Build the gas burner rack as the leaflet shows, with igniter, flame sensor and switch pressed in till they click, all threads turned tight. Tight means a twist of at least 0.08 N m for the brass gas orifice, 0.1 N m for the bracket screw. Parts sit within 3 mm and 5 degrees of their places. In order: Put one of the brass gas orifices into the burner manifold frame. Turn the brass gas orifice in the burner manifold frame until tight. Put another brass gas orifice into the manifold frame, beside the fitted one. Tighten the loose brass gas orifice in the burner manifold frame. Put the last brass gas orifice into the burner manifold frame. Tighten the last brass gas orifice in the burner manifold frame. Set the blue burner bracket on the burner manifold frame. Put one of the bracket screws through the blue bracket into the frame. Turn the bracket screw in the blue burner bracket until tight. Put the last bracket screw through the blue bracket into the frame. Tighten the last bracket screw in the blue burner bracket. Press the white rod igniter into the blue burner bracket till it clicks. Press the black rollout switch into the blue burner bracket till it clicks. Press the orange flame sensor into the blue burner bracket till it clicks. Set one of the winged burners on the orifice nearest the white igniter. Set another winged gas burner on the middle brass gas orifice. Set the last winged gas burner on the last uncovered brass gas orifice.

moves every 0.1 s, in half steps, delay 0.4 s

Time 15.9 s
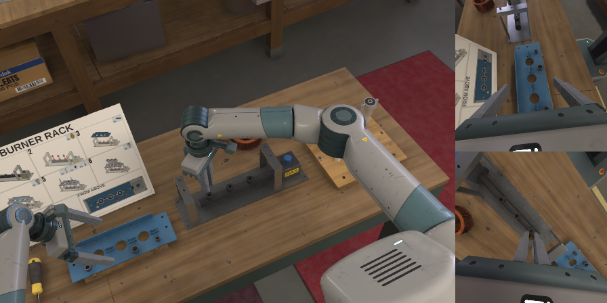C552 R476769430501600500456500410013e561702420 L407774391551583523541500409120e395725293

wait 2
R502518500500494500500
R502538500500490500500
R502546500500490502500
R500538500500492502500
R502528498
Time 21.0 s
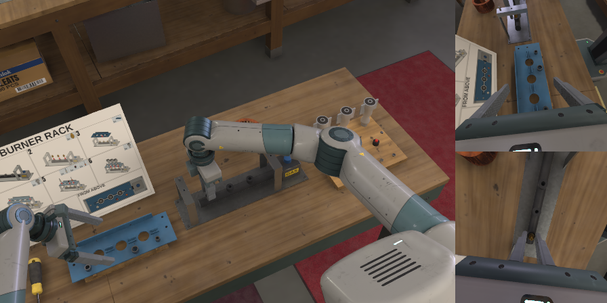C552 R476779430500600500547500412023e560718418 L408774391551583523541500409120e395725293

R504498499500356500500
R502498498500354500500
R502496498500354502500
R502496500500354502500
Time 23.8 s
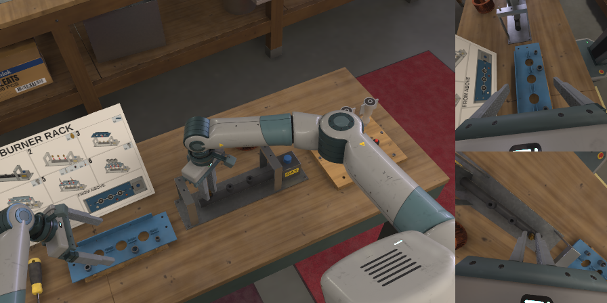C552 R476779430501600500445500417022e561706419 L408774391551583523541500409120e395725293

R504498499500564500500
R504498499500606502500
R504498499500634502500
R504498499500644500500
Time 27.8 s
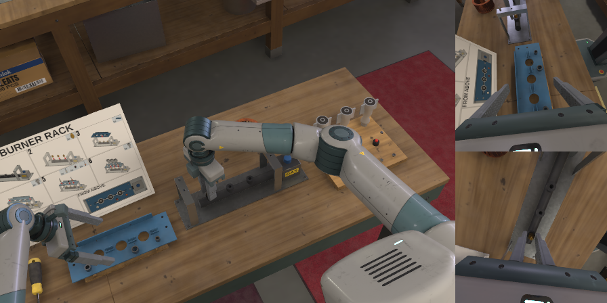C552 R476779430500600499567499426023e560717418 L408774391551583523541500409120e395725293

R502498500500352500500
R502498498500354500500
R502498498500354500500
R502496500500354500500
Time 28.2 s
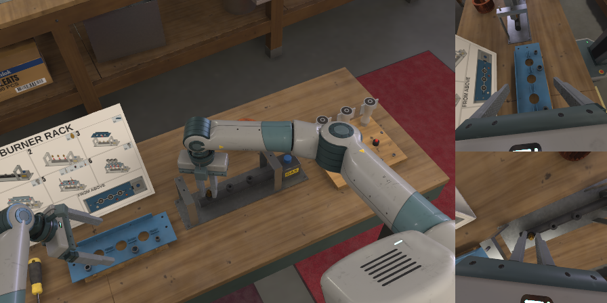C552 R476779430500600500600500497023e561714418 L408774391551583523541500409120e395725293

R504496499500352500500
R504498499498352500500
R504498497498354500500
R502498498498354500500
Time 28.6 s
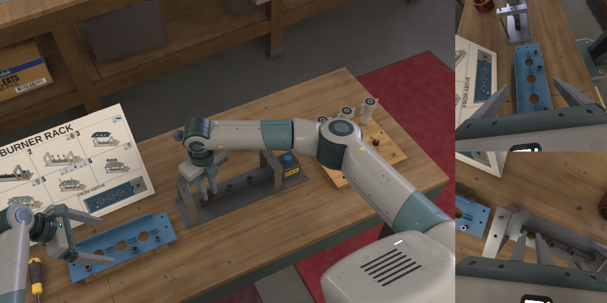C552 R476779430500600500570500572023e561712419 L407774391551583523541500409120e395725292

R502498498500354500500
R502498500500354500500
R504498499500354500500
R504498499500352500500
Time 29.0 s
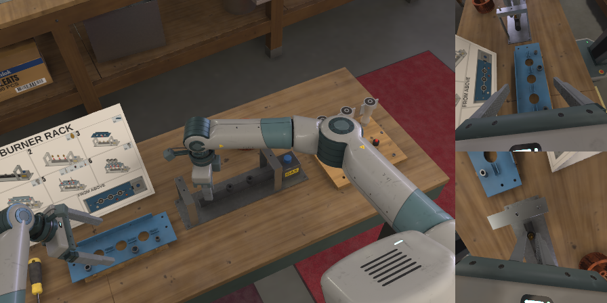C552 R476779430501600500494500600023e561710419 L408774391551583523541500409120e395725292

R504498499498352500500
R502498498498352500500
R502498498498354500500
R502498498500354500500
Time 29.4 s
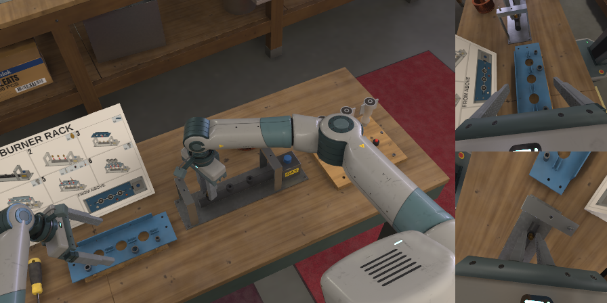C552 R476779430501600500422500563023e561709419 L408774391551583523541500409120e395725292

R504498499500354500500
R504496499500354500500
R504496499500378500500
R502496500500422500500
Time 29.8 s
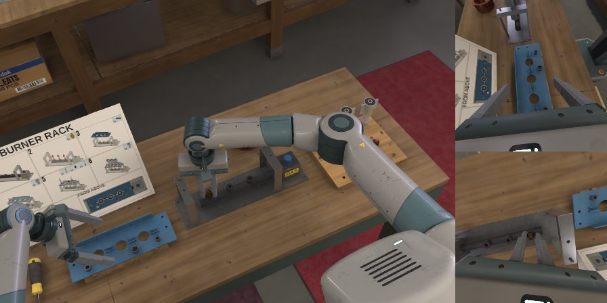C552 R476779430500600500401500485023e561707419 L408774391551583523541500409120e395725292

R502498498500462500477
hold
hold
hold
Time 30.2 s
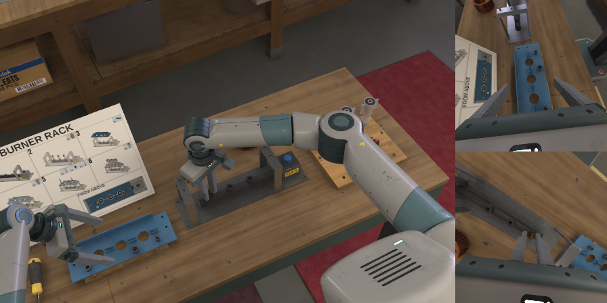C552 R476779430501600500439500421023e561706419 L408774391551583523541500409120e395725292

R504498499500526502500
R504498499500570502500
R504498499500612500500
R504498499500634500500
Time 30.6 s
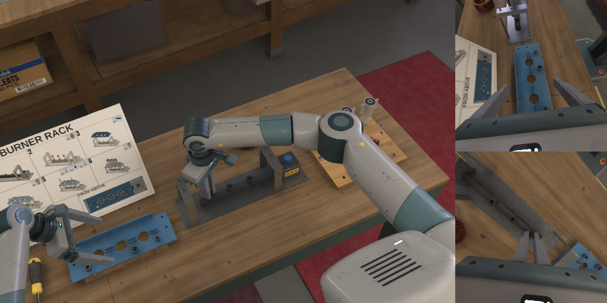C552 R476779430501600500448500415013e561706419 L408774391551583523541500409120e395725292

R502498500500644500500
R502498500500646500500e493516495
R502498500500646500500
R502498500502646500500
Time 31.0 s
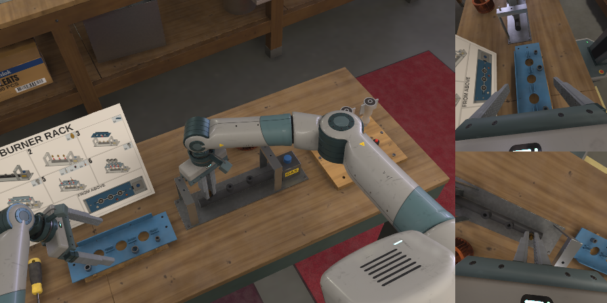C552 R476779430500600500419500442013e561706419 L407774391551583523541500409120e395725292

R502498500502646500500
R502498500502648500500
R502498500500648500500
R502498500500648500500
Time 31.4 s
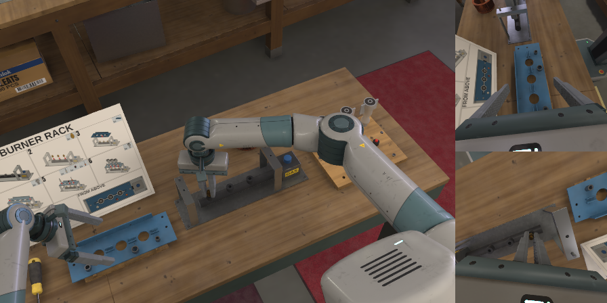C552 R476779430500600500402501520013e561708419 L408774391551583523541500409120e395725293

R502498500502646500500
R502498500502646500500
R502498500502646500500
R502498500502648500500
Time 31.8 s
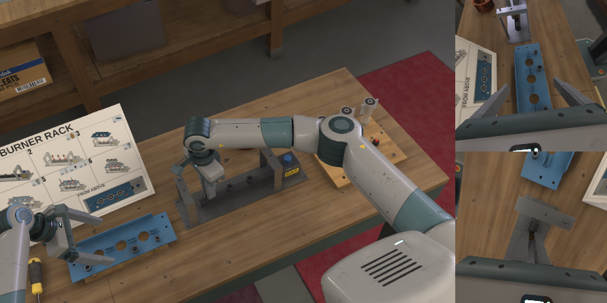C552 R476779430500600499449501586013e561709419 L408774391551583523541500409120e395725293

R502498500502648500500
R502498500502648500500
R502498500502646500500
R502500500502646500500
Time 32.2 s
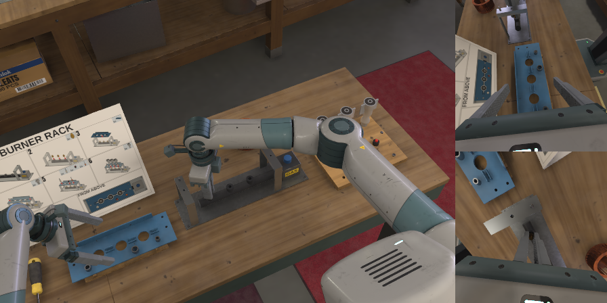C552 R476779430501600500529500596013e561711419 L408774390551583523541500409120e395725293

R502500500502646500500e493520493
R502500500502646500500
R502500500502648500500
R502500500500648500500
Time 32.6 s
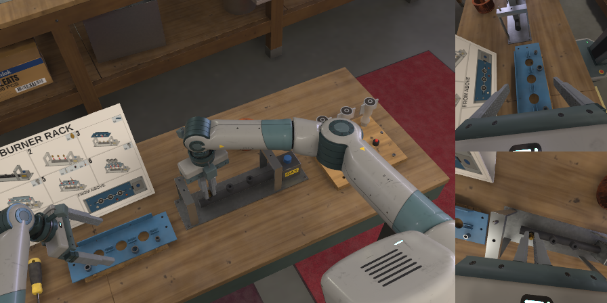C552 R476779430500600500590500543013e561712419 L408774390551583523541500409120e395725293

R502500500500648500500
R502500500500630500500
R502500500502586500500
hold
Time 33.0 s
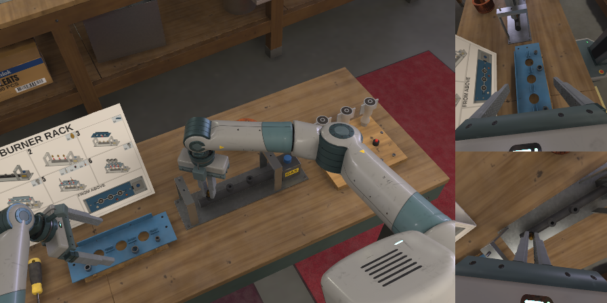C552 R476779430500600500593500463013e561715418 L408774390551583523541500409120e395725293

hold
R504498499500504500500
hold
hold
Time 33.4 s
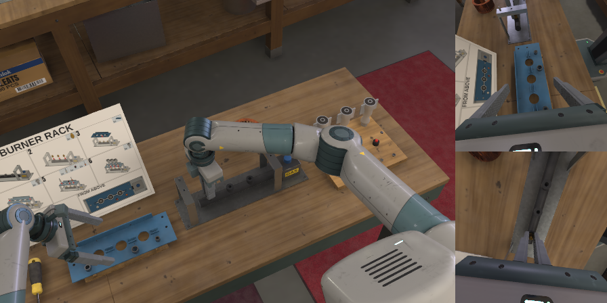C552 R476780430500600500550500414013e561717418 L408774390551583523541500409120e395725293

R504498499500500500510
hold
R502498500500496500500
R502498498500462500500e496482501
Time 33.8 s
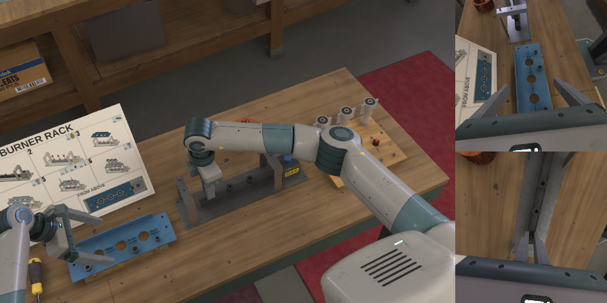C552 R476780430500600500547500412013e561717418 L407774391551583523541500409120e395725293

R502498498500416500500
R502498500500376500500
R502498500500358500500
R502498500500352500500
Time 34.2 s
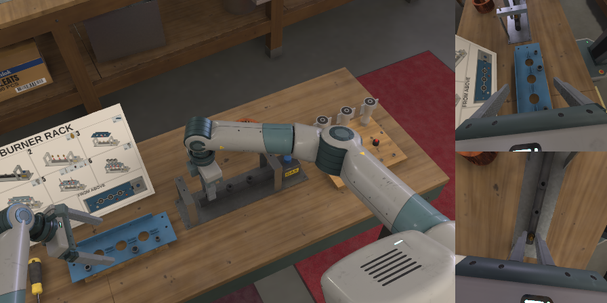C552 R476780430500600500548500413023e561717418 L408774391551583523541500409120e395725293

R504498497500350500500
R504498497500348502500
R504496499500348502500
R504498499498350500500
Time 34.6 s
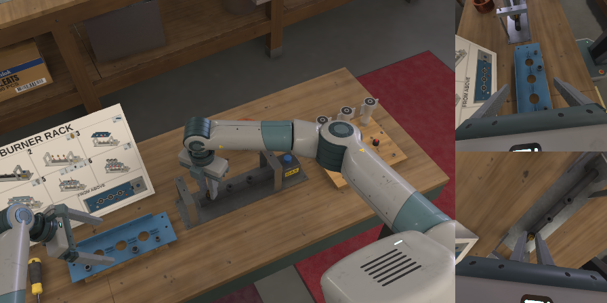C552 R476780430501600500592499461023e561714418 L408774391551583523541500409120e395725293

R502498500500350500500
R502498498500350500500
R502498498500348500500
R504498497498348500500
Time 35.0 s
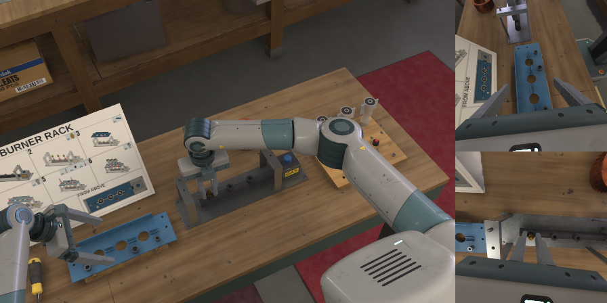C552 R476780430500600500590500544023e561711419 L408774391551583523541500409120e395725293

R502496500498348500500
R502496500500360500500
R502498500500402500500
R502498498500446500477
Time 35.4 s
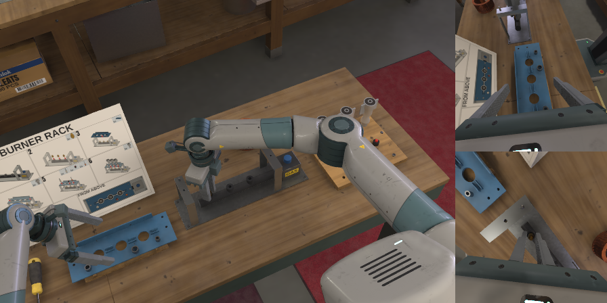C552 R476780430501600500526500596023e561710419 L407774391551583523541500409120e395725292

hold
hold
hold
R502498500500512500500
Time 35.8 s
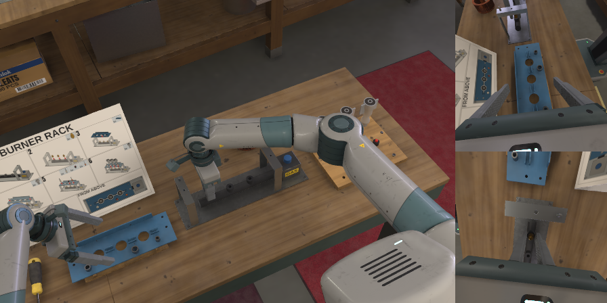C552 R476780430501600500457500590023e561708419 L408774391551583523541500409120e395725292

R502498500500554502500
R502498500500598502500
R502498500500632502500
R502498500500644500500
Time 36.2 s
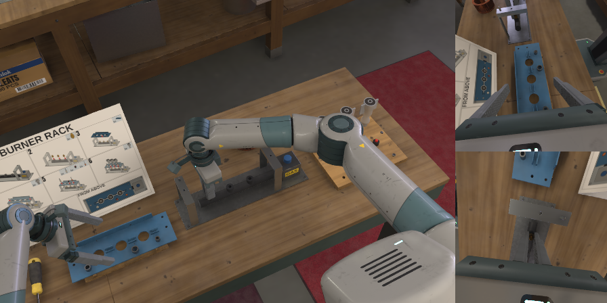C552 R476780430501600500453500588013e561708419 L408774391551583523541500409120e395725293

R502498500500648500500
R502498500500650500500
R502498500502652500500
R502498500502652500500
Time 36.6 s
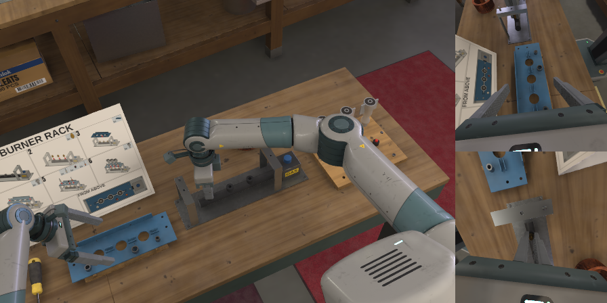C552 R476780430500600500504500600013e561709419 L408774391551583523541500409120e395725293

R502498500502652500500
R502498500502650500500
R502498500502650500500
R502498500502650500500
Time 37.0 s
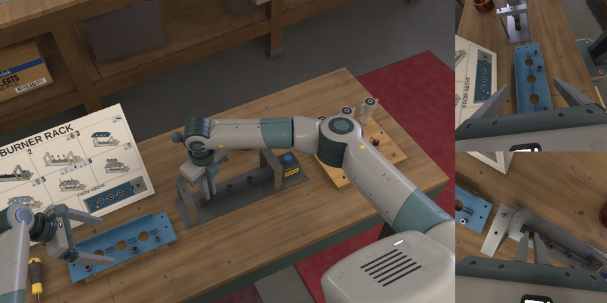C552 R476780430501600499578500563013e561710419 L408774391551583523541500409120e395725293

R502498500502652500500
R502498500502652500500
R502498500500630500500
R502498500500584500500
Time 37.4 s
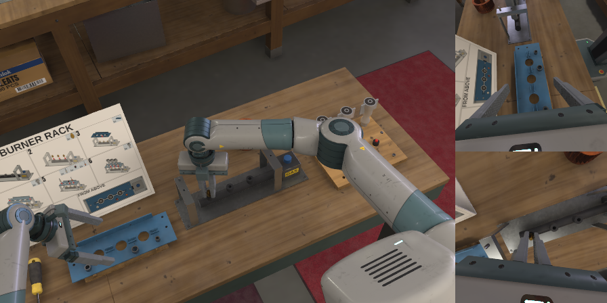C552 R476780430500600500599500483013e561711419 L408774391551583523541500409120e395725293

R502498500500542500500
hold
hold
hold
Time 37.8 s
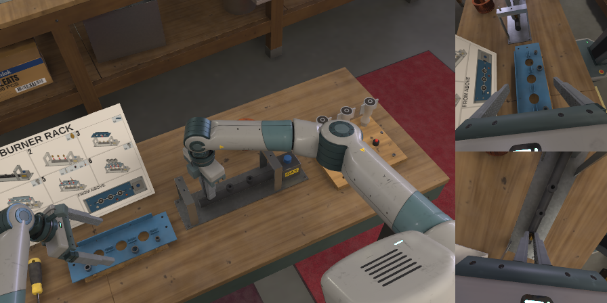C552 R476780430500600500557499418013e561713419 L408774391551583523541500409120e395725293

R502498500500502500514
hold
hold
hold
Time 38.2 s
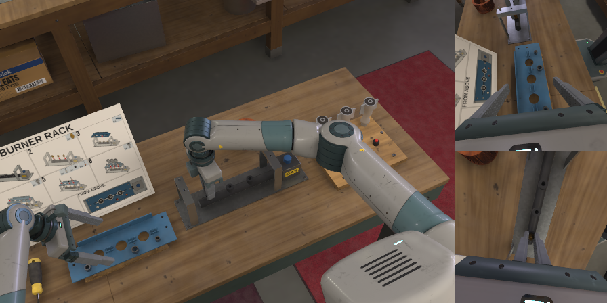C552 R476780430500600499548499412014e561714418 L408774390551583523541500409120e395725293

hold
hold
R504474497500486502500
R504444497500472502500
R508406499500452500500
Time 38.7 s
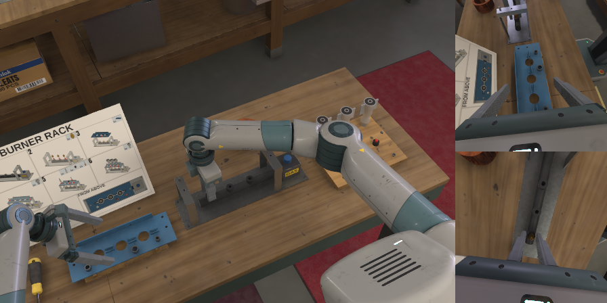C552 R476780430501600499547499412028e560714418 L408774391551583523541500409120e395725293

R519384503502438500500
R557390511500420500500
R599412523500410500500
R637448533500408500500
R656474536500412500500
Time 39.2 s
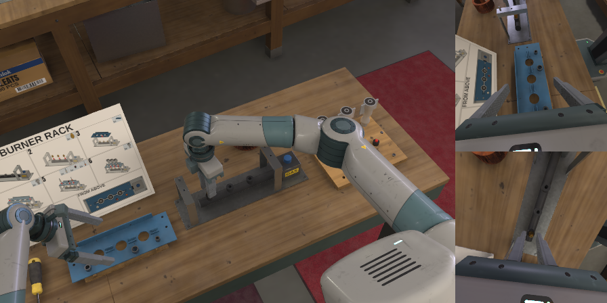C552 R476773430500600500558500418028e561710419 L408774391551583523541500409120e395725293

R662490539498416500500
R664496536498416498500
R666500536498416498500
R666500536500416498503
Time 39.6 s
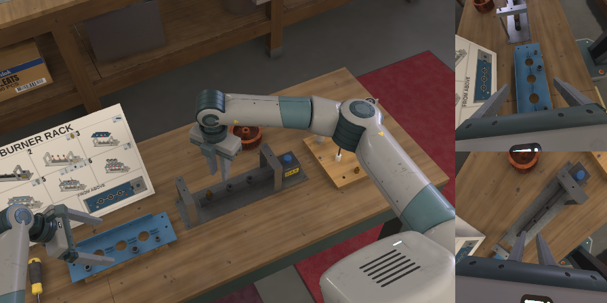C552 R489758433500600500589500454028e573701425 L407774390551583523541500409120e395725293

R668504536500418498500
R668508534500418498500
R667514530500418498500
R666518526500416500500
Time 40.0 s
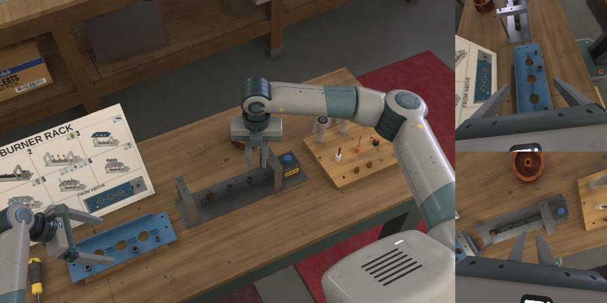C552 R515757439500600500600500500028e599701429 L408774391551583523541500409120e395725292

R666524522500416500500
R666528522500416500500
R663534518500416498500
R655542518500416498500
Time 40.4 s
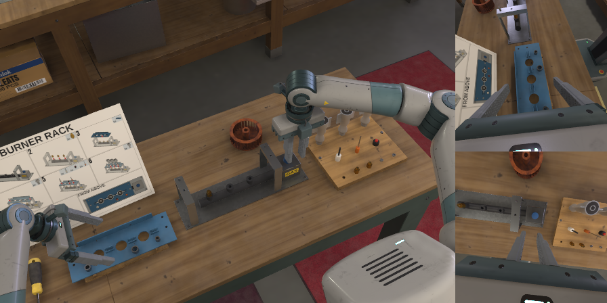C552 R542758445500600500589500545031e625702428 L408774391551583523541500409120e395725292

R628556514500420498500
R595570511500426498500
R556568505500442498500
R529558501500458500500
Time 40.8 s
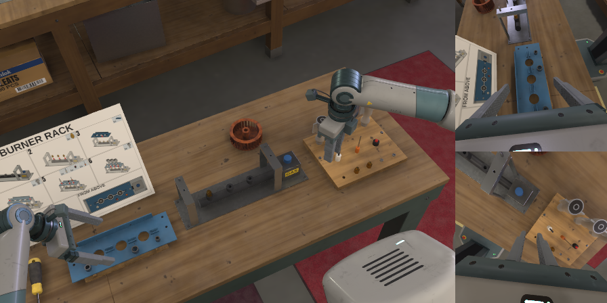C552 R569763449499600501558500581031e649705420 L408774391551583523541500409120e395725293

R512536500500476500500
hold
R502504498
R500500498
